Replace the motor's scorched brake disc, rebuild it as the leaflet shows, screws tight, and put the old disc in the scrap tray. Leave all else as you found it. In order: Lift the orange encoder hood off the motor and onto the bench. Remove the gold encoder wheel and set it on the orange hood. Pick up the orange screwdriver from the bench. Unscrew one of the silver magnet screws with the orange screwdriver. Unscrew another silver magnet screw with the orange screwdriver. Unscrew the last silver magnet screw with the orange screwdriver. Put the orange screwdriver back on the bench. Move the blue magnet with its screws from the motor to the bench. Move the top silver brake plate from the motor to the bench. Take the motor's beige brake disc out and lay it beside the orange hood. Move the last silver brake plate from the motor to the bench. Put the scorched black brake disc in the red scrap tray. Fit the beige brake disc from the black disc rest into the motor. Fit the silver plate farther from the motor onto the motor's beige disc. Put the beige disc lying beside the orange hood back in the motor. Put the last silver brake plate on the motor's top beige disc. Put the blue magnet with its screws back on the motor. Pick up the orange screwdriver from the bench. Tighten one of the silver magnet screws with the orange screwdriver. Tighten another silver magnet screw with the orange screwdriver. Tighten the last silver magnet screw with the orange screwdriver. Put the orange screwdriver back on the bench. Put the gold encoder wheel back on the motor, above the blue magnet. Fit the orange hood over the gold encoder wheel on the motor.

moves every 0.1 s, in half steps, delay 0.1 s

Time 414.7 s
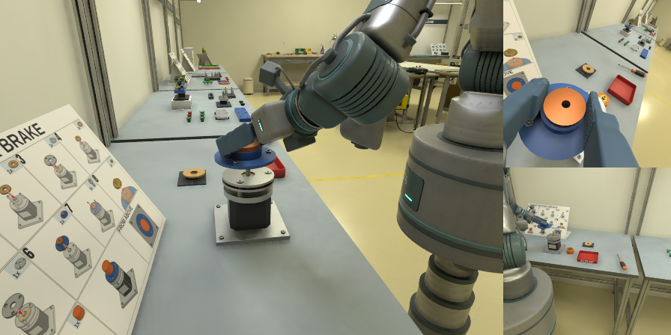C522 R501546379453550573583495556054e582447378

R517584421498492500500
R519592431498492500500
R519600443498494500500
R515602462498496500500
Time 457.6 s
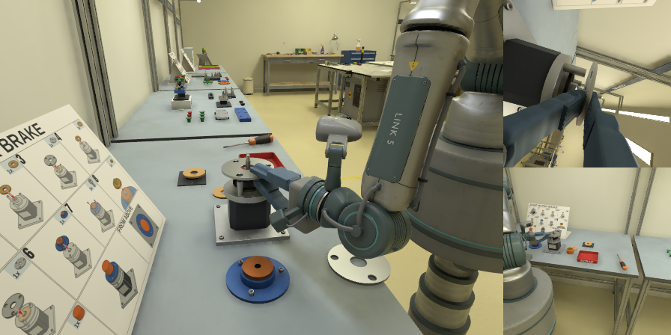C522 R503559391439500579500400500005e572471366

R502482502
hold
hold
hold
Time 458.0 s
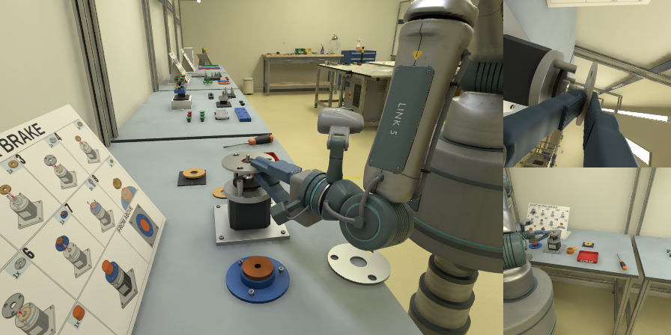C522 R503556390439500579500400500005e572470367

hold
R502472502
R504448499
R514432489500498500500
R530434474500492502500
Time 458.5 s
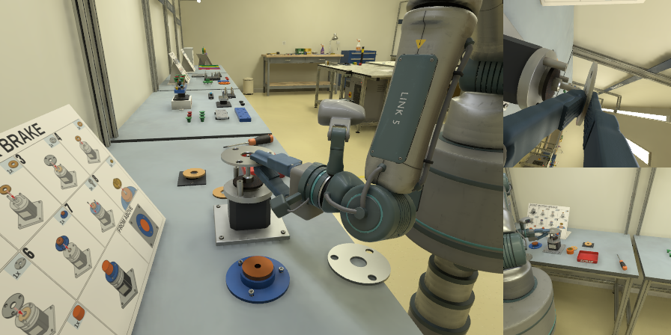C522 R503549390438500579500400500005e576462369

R553456447500486502500
R571486425502480502500
R579504413502478502500
R579514415500476502500
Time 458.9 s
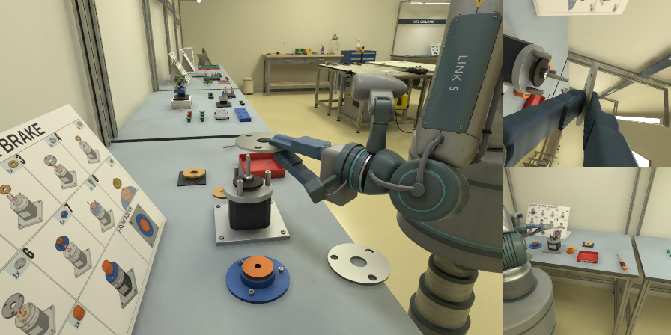C522 R515543377429500570500400500005e589457362

R578522417500474500500
R578528419500474500500
R576536418500476502500
R572544419500476502500
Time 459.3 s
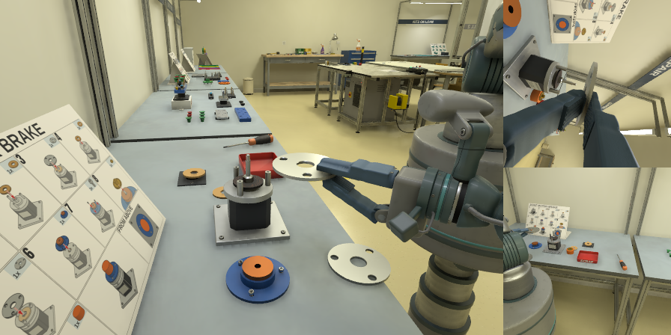C522 R532548358417500555500400500005e603460351

R568552419502476500500
R566556422500476500500
R564562422500476500500
R560566423500476500500
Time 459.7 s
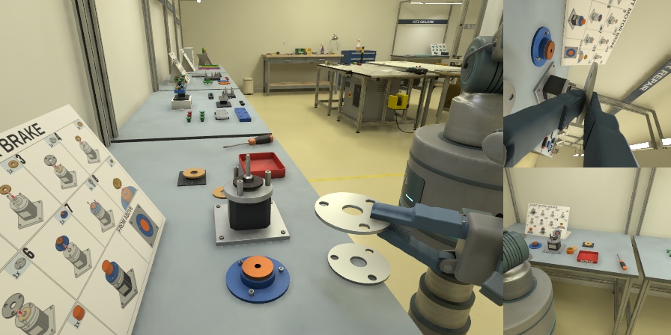C522 R547560340408499540501400500005e616471340

R556570424500476500500
R555574426500478500500
R545578440500482500500
R532578457500486500500
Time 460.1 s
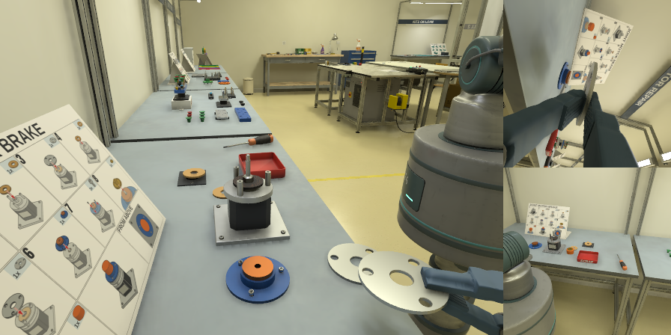C522 R559576324403500525500400500005e627487332

R516566477
R505550493
R500534502
R499522504
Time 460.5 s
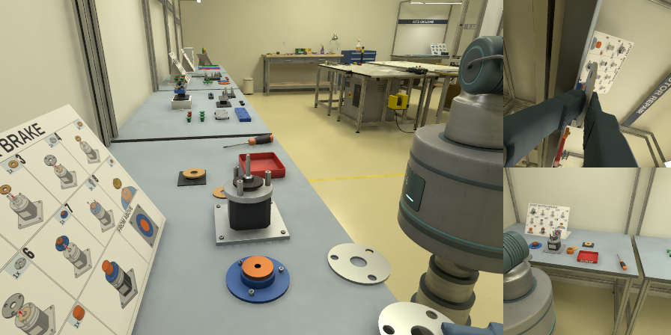C522 R562590319402500520500400500005e628498330

hold
R500500502
hold
hold
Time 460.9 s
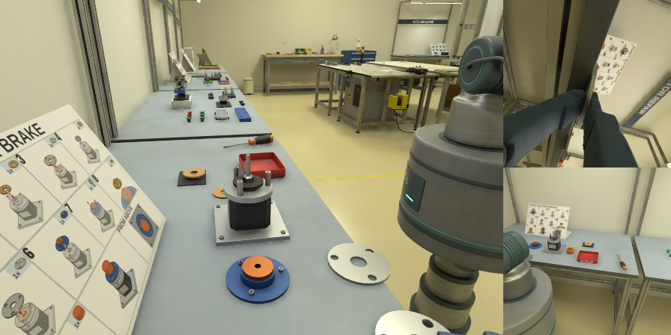C522 R562592319402500520500400500005e628500330

hold
hold
R500498500
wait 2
R500498502500500500540
R500498502500500500540
R500498502500500500540
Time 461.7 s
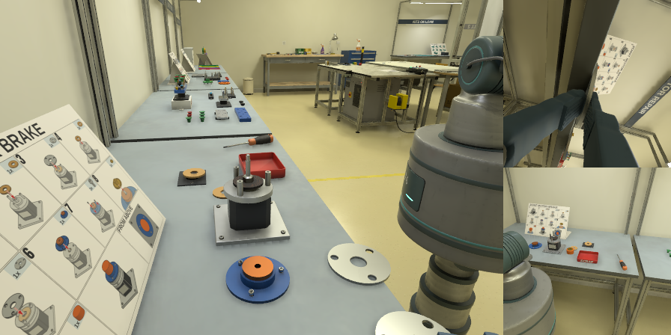C522 R562592319402500520500400500011e628500330

R500498502500500500540
R500498502500500500539
hold
hold
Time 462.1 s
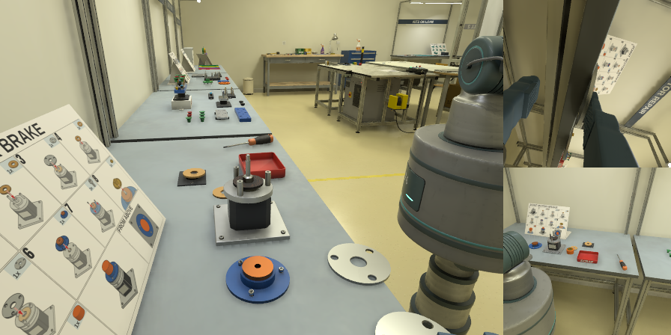C522 R562592319402500520500400500074e628500330

hold
R504498501
R518494498
R534488495
R546474493
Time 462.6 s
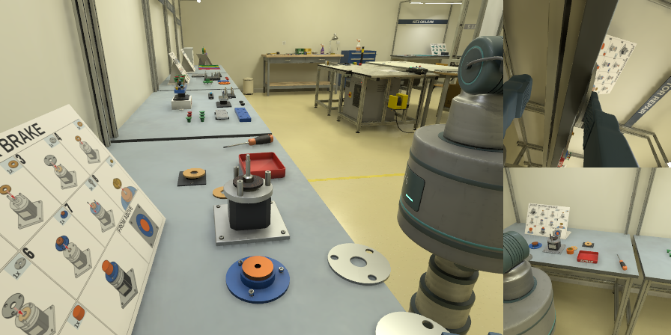C522 R565591319402500520500400500074e631499329

R548458495
R532432508500502498500
R513408526498506498500
R499398545495512497500
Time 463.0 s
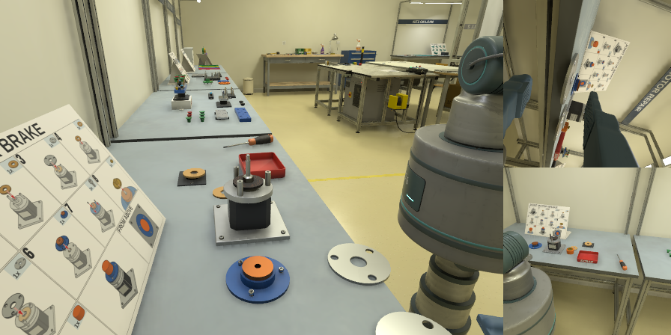C522 R572577320402501521499400501074e637485332

R494398560493518495500
R491398567491520494500
R489400569491522494500
R486402574490526492500
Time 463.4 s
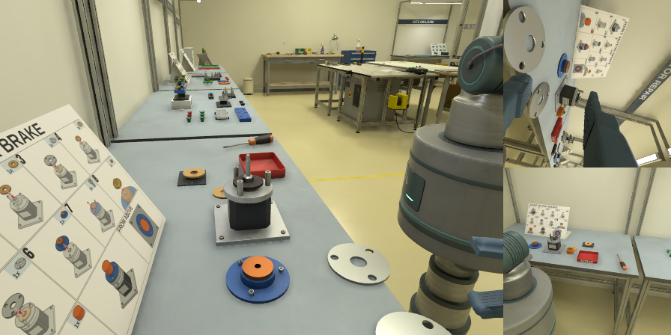C522 R571556333406508533494400508074e634461343

R484406576488530490500
R479412582484534491500
R474418587480540490500
R466432588475546489500
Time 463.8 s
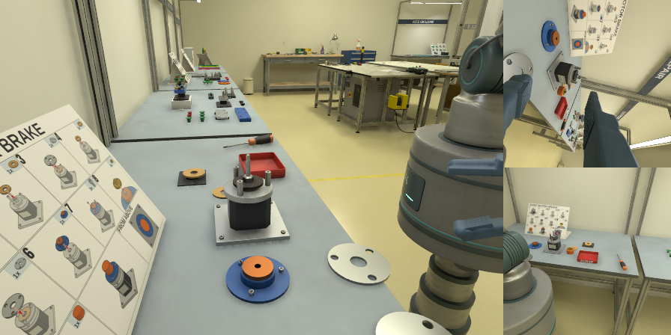C522 R566537350418521553489403521074e627440360

R460446587469550488500
R457462584467554488500
R458474578466554490500
R459482571462554493500
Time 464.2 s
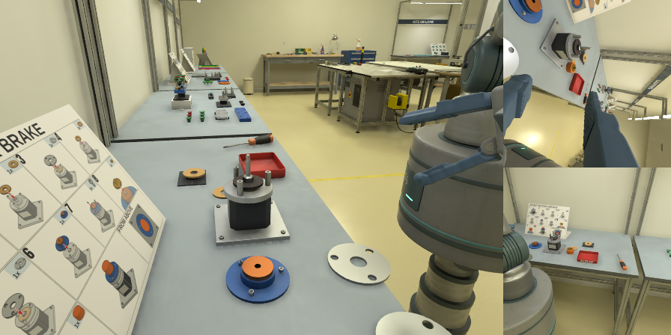C522 R557529368445543572494412548074e617428378

R460482567460554496500
R460480567459552498500
R459478563457552500500
R455476560456554505500
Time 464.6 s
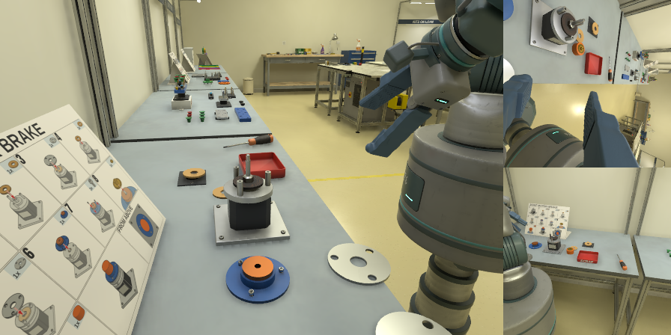C522 R547525382476567570516432571074e610422394

R448480557457554508500
R437494555458554512500
R425512552458552514500
R417538545462544516500
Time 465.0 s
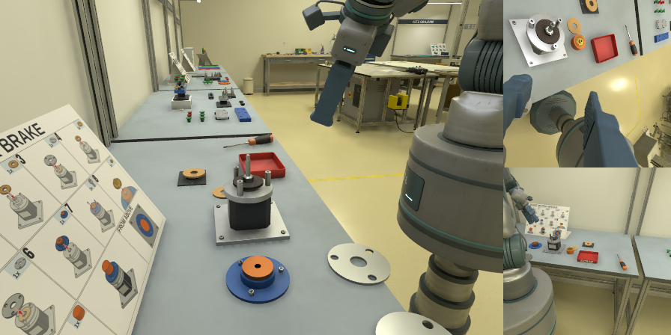C522 R532524394495586550551459575074e604420407

R416558537471536516500
R418572528478528514500
R423580521482522514500
R431580520486518511500
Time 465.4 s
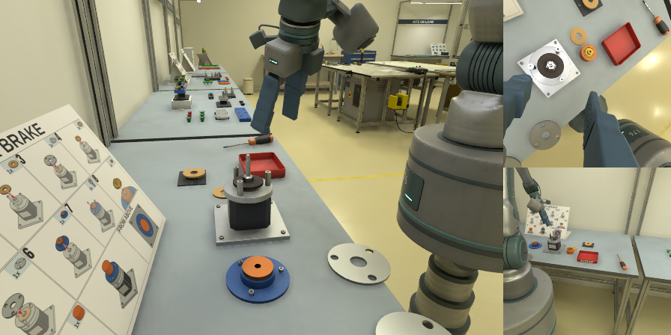C522 R514539401496594534572479566074e590426409

R440574516488514511500
R455560511491508508500
R471542508495504505500
R486520503497502505500
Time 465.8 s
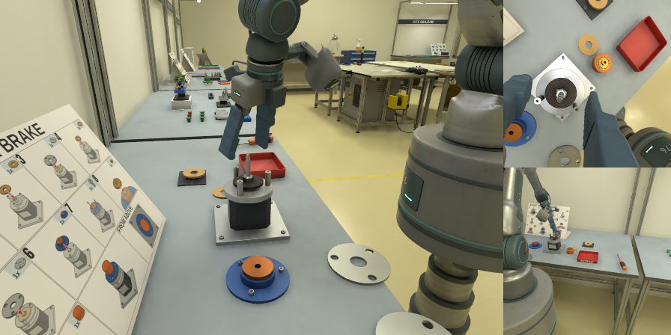C522 R503553404495596528578487561074e579433410

hold
hold
hold
hold
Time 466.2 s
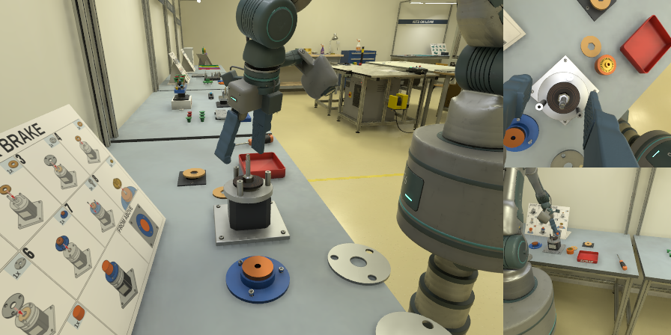C522 R502554404493596528579488561074e579434410

R502520502
R505540503
R505550503
R502548502
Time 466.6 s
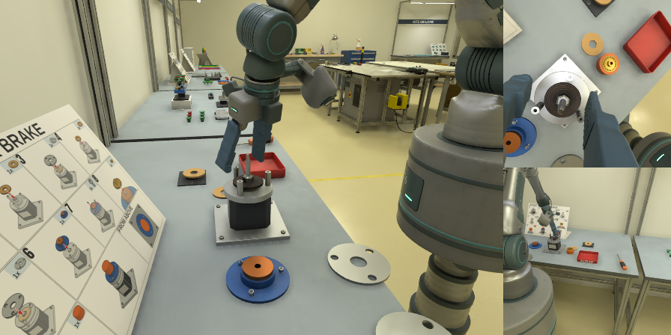C522 R502561404494596528579488561074e575437409

R502540500
R502526500
R502510502
R502502502
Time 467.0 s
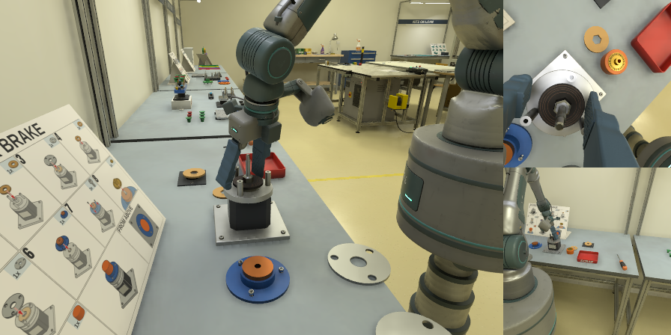C522 R502568403493596528578488561074e572440408

hold
hold
R502496502500500500485
hold
hold
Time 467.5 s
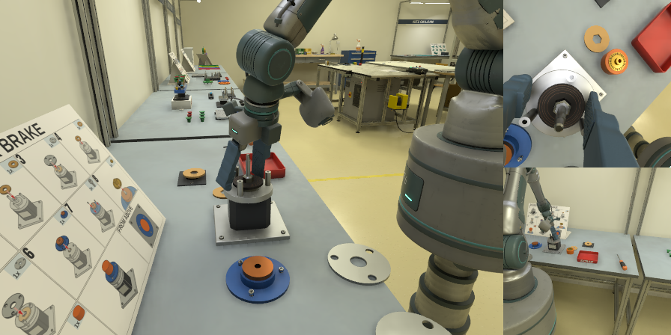C522 R502568403493596528578488561073e572440407

hold
hold
hold
R502496502500500500496
R502486502
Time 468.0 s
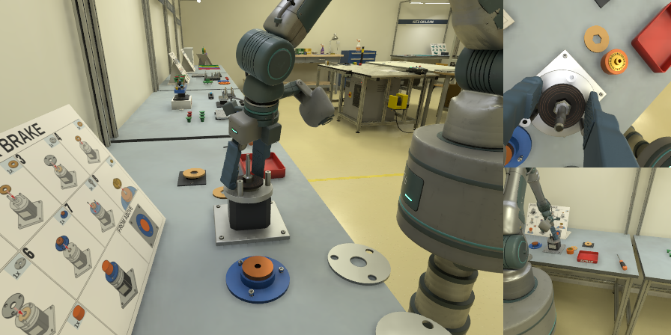C522 R502568403494596528578488561062e572440407

R502474502
R502456502
R500442500
R502432502
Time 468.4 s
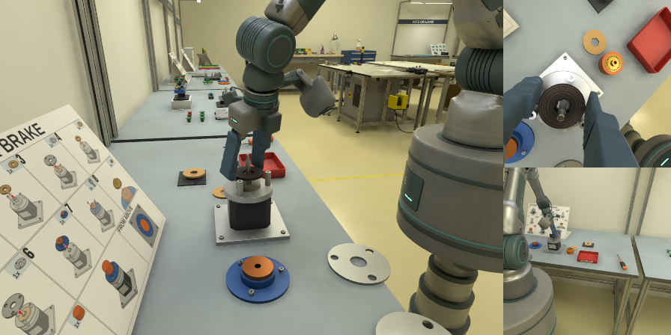C522 R502560403493596528578488561062e576436409

R501430504
R501430514500506500500
R502438532500516500500
R505468564498532500500
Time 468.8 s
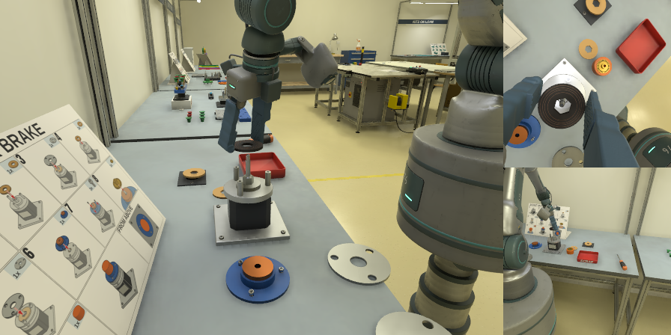C522 R502545407495596528582488556062e582431412

R506504593498546500500
R511528606498552498500
R516536603500552498500
R521542598500550500500
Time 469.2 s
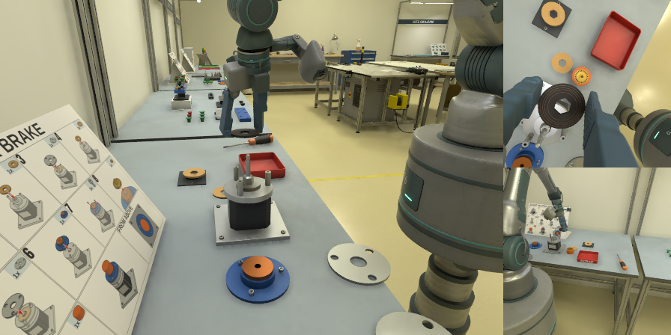C522 R503550428506596526597488523062e577432422

R525548595502548502500
R530552592502548500500
R534554589502548500500
R537554586502548500500
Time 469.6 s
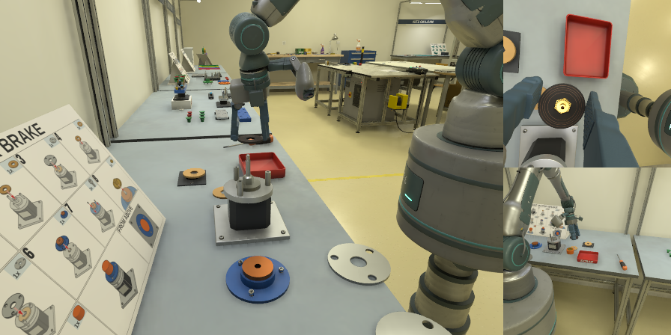C522 R509562448515596523598488486062e572437432

R539554582502546500500
R539548574502542500500
R537538562502538500500
R529528545502528500500
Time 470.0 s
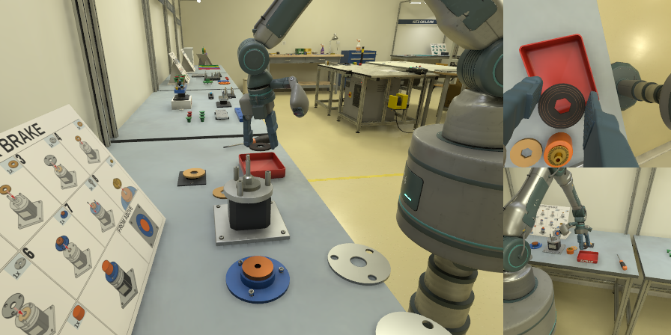C522 R517573464523596517588487455062e568442442

R522518530502518500500
R513508514502510500500
hold
hold
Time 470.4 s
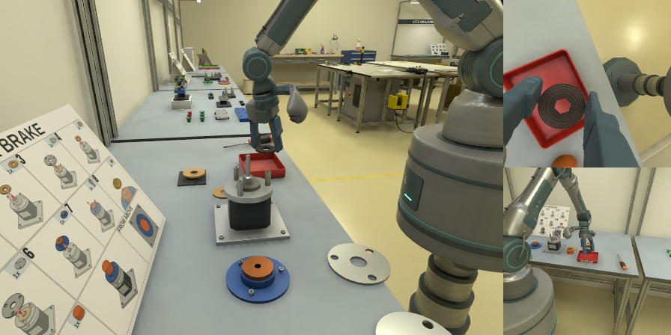C522 R520576469525596516584487446062e567443445

hold
hold
hold
R502496498
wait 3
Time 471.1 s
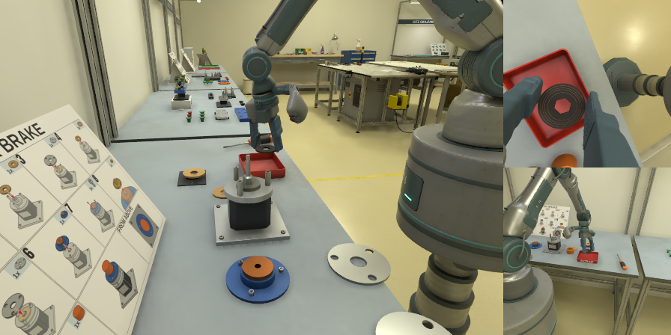C522 R520575468525596516584487447062e567443445

R496518501
R492538502500500502500
R492554502
R496558501
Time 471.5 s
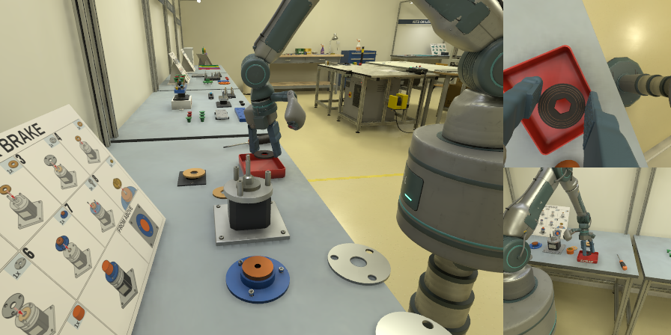C522 R518583469524596516584488447062e563448446

R500548500
R502530500
R502512500
hold
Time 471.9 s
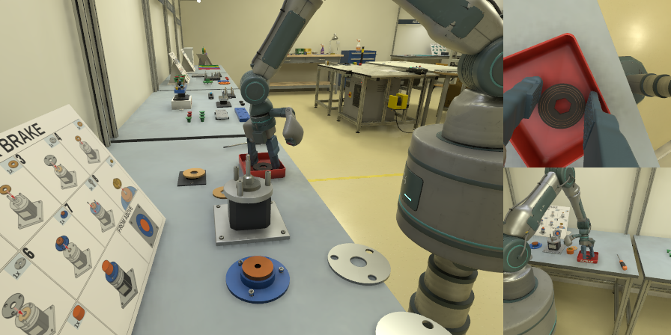C522 R518591469524596516584488447062e559452447

hold
R502500500
R502502500
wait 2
R502498500500500500500
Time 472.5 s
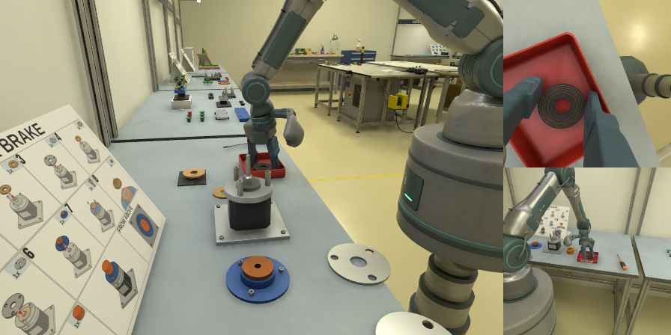C522 R518591469523596516584489447062e559452447

hold
hold
hold
R502498500500500500512
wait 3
R502496500
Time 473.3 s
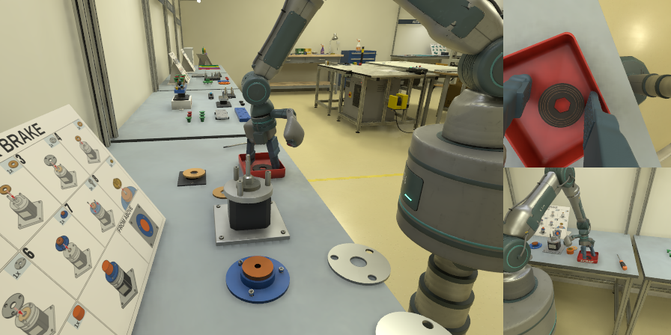C522 R518591469523596516584489447074e559452447

R504482499498500498500
R506464497
R495444497498494500500
R479430498498486500500
